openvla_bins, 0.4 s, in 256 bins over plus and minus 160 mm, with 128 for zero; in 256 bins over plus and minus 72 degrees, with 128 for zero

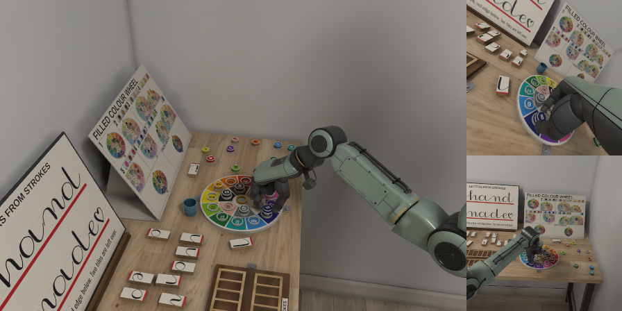R 92 134 1127, -2 80 59, -92 -24 29, 10, tips 19 35 148, 21 75 150, 8 54 76, -14 52 68. Base. Camera 815, 2 -81 -59

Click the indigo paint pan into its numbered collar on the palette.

127 130 130 128 128 128 0 128 128 128 128 128 128 128 128 128 128 128 128 128 128 128
